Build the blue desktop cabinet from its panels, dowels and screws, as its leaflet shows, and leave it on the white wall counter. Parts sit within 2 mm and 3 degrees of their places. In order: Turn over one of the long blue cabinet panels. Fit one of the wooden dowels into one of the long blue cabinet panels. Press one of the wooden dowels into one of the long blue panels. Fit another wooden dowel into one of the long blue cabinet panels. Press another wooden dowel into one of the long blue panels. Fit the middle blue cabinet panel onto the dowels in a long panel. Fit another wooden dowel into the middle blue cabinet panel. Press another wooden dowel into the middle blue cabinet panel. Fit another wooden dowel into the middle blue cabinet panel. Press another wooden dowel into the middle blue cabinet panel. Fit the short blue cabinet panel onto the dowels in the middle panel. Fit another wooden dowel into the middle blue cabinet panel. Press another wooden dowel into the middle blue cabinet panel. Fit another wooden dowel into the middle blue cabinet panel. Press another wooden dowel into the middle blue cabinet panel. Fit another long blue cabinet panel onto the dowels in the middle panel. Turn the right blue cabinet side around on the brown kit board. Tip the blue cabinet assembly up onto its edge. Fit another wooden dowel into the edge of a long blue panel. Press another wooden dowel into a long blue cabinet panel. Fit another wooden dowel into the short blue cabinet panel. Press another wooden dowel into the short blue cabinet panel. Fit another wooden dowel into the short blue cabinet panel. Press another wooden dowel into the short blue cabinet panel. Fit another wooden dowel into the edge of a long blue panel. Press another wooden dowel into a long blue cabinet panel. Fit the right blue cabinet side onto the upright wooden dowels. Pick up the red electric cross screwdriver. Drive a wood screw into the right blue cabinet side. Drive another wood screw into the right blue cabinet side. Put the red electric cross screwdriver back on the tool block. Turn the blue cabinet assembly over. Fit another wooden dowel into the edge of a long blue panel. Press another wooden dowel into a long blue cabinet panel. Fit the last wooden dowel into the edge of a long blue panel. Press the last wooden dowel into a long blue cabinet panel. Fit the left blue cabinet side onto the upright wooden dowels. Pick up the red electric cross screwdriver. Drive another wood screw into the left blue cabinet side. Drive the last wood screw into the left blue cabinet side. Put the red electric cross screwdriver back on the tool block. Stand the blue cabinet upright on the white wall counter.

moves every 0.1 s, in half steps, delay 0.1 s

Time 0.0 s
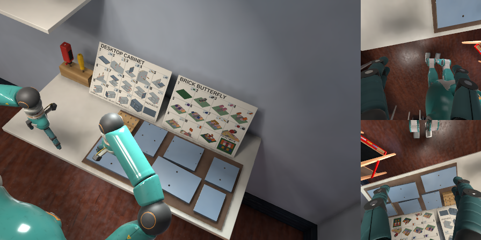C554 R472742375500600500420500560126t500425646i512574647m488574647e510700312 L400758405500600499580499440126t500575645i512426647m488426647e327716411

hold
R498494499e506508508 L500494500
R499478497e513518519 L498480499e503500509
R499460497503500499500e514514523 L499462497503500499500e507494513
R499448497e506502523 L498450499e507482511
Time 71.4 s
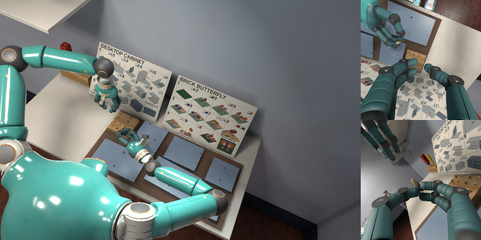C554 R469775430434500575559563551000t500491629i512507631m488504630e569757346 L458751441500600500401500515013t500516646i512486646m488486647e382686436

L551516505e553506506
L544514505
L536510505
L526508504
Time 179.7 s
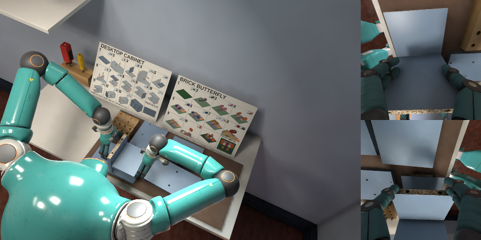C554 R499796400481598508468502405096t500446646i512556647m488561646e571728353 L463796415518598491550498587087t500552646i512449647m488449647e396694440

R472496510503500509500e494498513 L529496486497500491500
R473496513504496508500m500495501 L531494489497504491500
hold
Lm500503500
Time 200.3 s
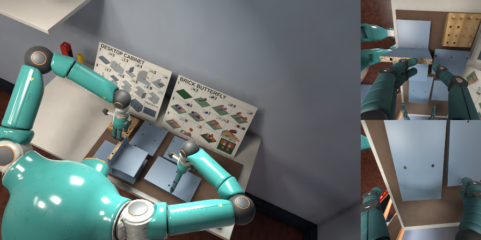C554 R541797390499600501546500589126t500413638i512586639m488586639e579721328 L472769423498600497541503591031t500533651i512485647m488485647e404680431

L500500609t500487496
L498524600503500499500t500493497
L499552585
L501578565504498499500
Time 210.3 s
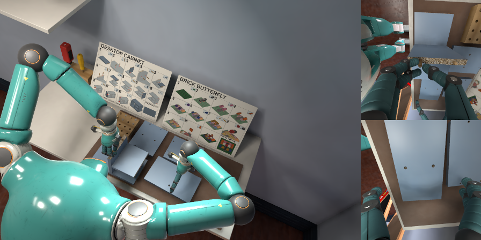C554 R540797390499600500546500589126t500413638i512586639m488586639e579721328 L465774402506600495540502591004t500512645i512488646m488494645e403675428

Lt500502501m500495501
Lt500502500m500495501
L502496501t500502500m500496501
L501488503t500501500
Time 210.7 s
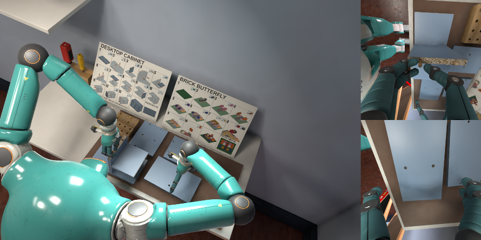C554 R540797390499600500546500589126t500413638i512586639m488586639e579721328 L465774402506600495540502591011t500515645i512486647m488488646e403675428

L499474502
L500472500m500499500
L500482500
L500494500
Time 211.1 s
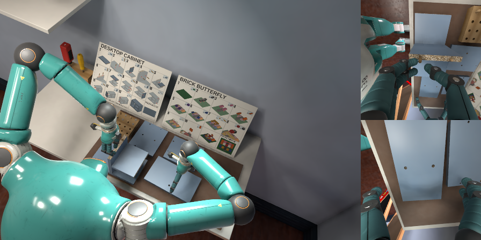C554 R540797390499600500546500589126t500413638i512586639m488586639e579721328 L465769402506600495540502591012t500515645i512486647m488486646e401674428

hold
hold
L492498491500500506500
L486498485500500513500
L488500486498500512500
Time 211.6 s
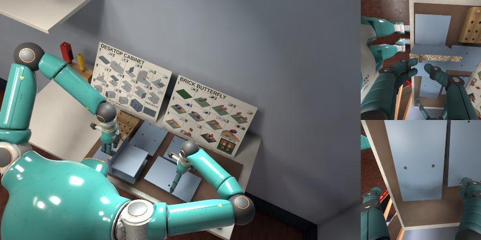C554 R540797390499600500546500589126t500413638i512586639m488586639e579721328 L464769402504600495540503591012t500515645i512486647m488486646e401673427

L493502489500500508500
L495504494
L499504497499500502500
L500506500
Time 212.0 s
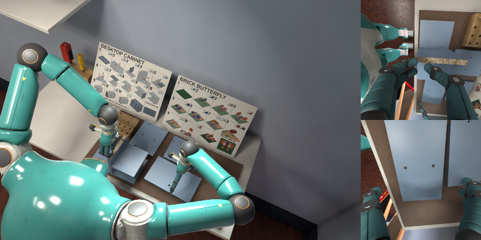C554 R540797390499600500546500589126t500413638i512586639m488586639e579721328 L462769399498600495540505591012t500515645i512486647m488486646e404673426

L500506500
L500510500
L500512500
L500514500
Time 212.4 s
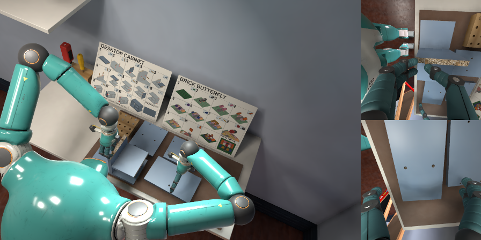C554 R540797390499600500546500589126t500413638i512586639m488586639e579721328 L462770399497600495540506591012t500515645i512486647m488486646e405673427

L500518500t500501501
L498520499
L498522499
L499524497t500504502
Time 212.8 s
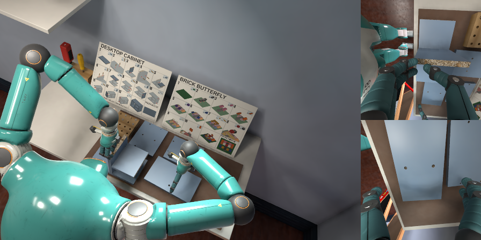C554 R540797390499600500546500589126t500413638i512586639m488586639e579721328 L463772400498600495540505592010t500513644i512486647m488486646e405674427

L499526497t500505503
L497530495
L497532495t500507504
L497534495t500508505
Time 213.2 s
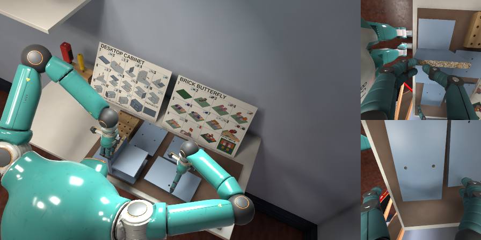C554 R540797390499600500546500589126t500413638i512586639m488586639e579721328 L463774400498600496540504592009t500511643i512486647m488486646e406675427

L497536495t500510505
L496534492t500511506
L496532492t500513507
Lt500514507
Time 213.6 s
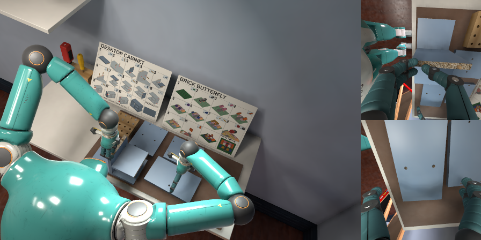C554 R540797390499600500546500589126t500413638i512586639m488586639e579721328 L463775400499600497540503592008t500510642i512486647m488486646e407675427

Lt500515508
Lt500516508
Lt500517508
L495534494t500518508
Lt500519507
Lt500520507
R502490501 L497518497t500527506i500493500m500493500
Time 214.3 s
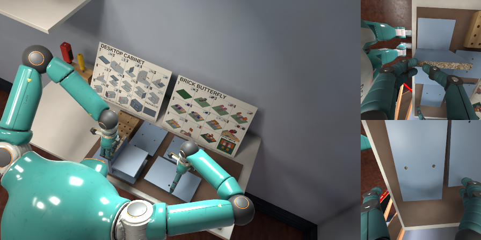C554 R540797390499600500546500589126t500413638i512586639m488586639e579721328 L463775400499600497540503592009t500511644i512486647m488486646e407675427

R500468500501498498500 L499476502497504503500t500538504i500485500m500485500
R500462500 L501432511499512504500t500549500i500478500m500478500
R499488502 L495392515503530505500t500527496i500474500m500474500e455466482
R498516499498500499500 L486382517506546508500t500512497i500472500m500472500e454466479
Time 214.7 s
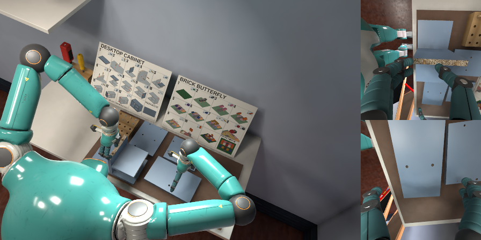C554 R541792390500600501545499589126t500413638i512586639m488586639e579719327 L463766401497600497546504589066t500552647i512470647m488470647e401671426

R499522497 L485382521508558509500t500509499i500472499m500472500e461470477
R501520498 L485386522507562511500t500516500i500472499m500472500
L483386522510562509500t500521497i500476497m500472496
L483392522510566507500t500522493i500473491m500473491
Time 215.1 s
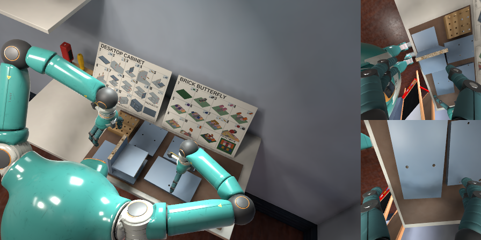C554 R540795390500600500545500589126t500413638i512586639m488586639e579720328 L460743405492600504575504566108t500565646i512439647m488439647e395667422

L480422525513574504500t500517492m500482491
L478452531515578498500t500511494e451504502
L475480532516580497500t500506496i500495497e441514509
L475498532516582495500m500498499e433526515
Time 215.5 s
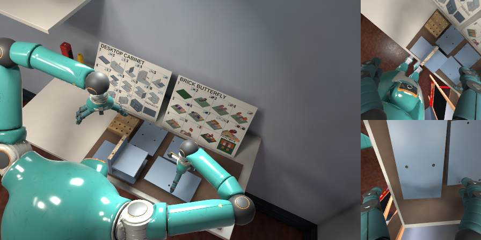C554 R540795390500600500545500589126t500413638i512586639m488586639e579720328 L455724412498598520599500510126t500588638i512414639m488413638e382666421

L475504532517582493500t500500499e428536515
L475504532517582493500e418544514
L475502532515582492500e415550509
L475502532515582492500e415554503
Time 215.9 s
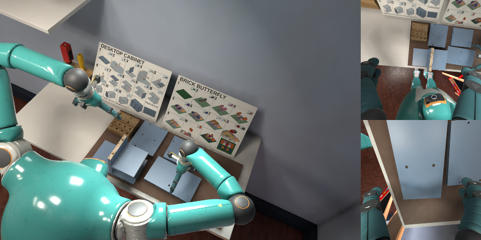C554 R540795390500600500545500589126t500413638i512586639m488586639e579720328 L451724418516595526590497457126t500589636i512412638m488412638e370673424

L475502532517582493500e416554495
R500502500 L475502534515582492500e420554488
L477504535509582490500e427556486
L477502535505584489500e437558489
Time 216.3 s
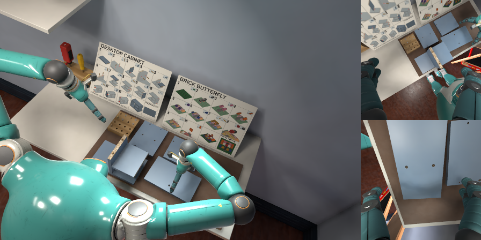C554 R540795390500600500545500589126t500413638i512586639m488586639e579720328 L446724425538590520548499412126t500589636i512412638m488412638e351685423

L477504535502584486500e456564501
L479502533498578485500
L483502528497566489500
L487502521499552491500
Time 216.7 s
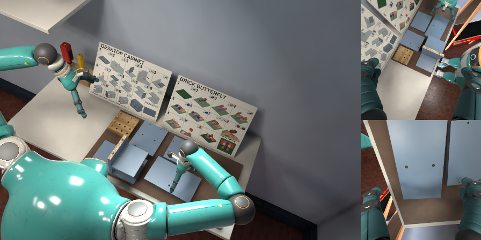C554 R540795390500600500545500589126t500413638i512586639m488586639e579720328 L442724432552585494490499401126t500589636i512412638m488412638e341697422

L491502514500538494500
L495502509501524496500
hold
L499502502500502500500
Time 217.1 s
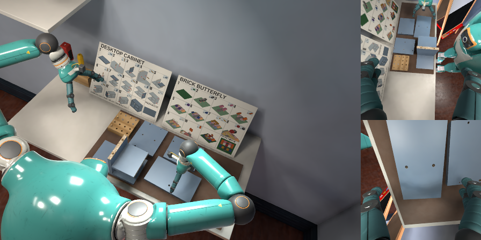C554 R540795390500600500545500589126t500413638i512586639m488586639e579720328 L440724435553582478461500408126t500589636i512412638m488412638e342700424

hold
hold
R489504495497500501500
R478508489497500503500
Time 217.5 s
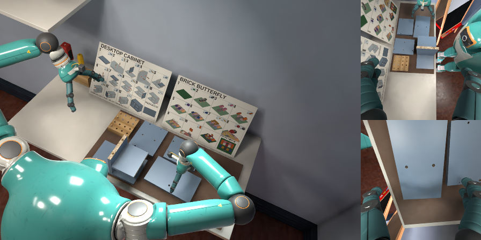C554 R539796389500600499545501589126t500413638i512586639m488586639e579720328 L440724435553582477460500408126t500589636i512412638m488412638e342700425

R470514482495498503500
R465516479492498504500
R461516477492500504500
R461520477492500504500
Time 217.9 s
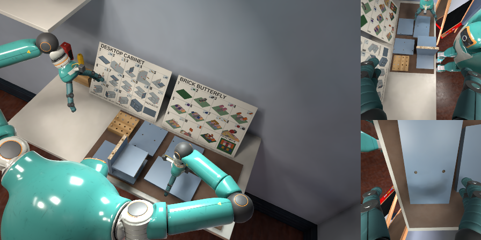C554 R532799385498600495544506589126t500413638i512586639m488586639e578723331 L440724435553582477460500408126t500589636i512412638m488412638e342700425

R474530483494500505500
R486540491
R495538496
R498532499
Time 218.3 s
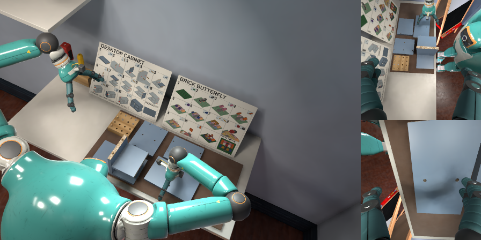C554 R528805382496600492544509589126t500413638i512586639m488586639e578726332 L440724435553582477460500408126t500589636i512412638m488412638e342700425

R499524502
R500516500 L500500500
R500508500
hold
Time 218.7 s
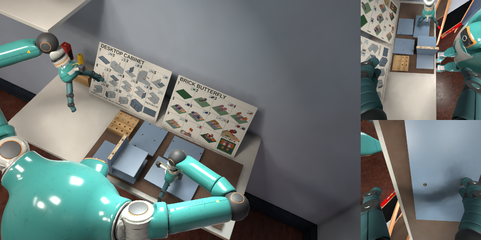C554 R528810383496600492544509589126t500413638i512586639m488586639e578730333 L440724435553582477460500408126t500589636i512412638m488412638e342700425

hold
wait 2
R500504500
R500506500
R501508498
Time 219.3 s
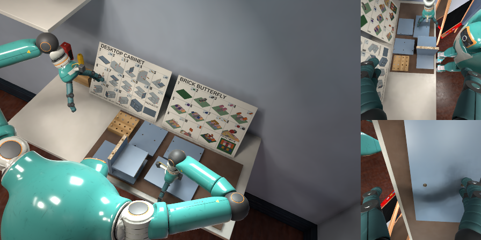C554 R528810383496600492544509589126t500413638i512586639m488586639e578730333 L440724435553582477460500408126t500589636i512412638m488412638e342700425

R500506500
R500506500
R500506500
hold
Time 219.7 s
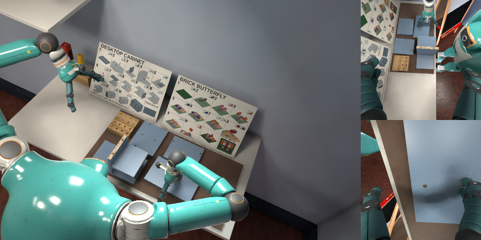C554 R528811383496600493544508589126t500413638i512586639m488586639e578731333 L440724435553582477460500408126t500589636i512412638m488412638e342700425

hold
Ri500500501
R499504497
R498504493496502501500i500499501
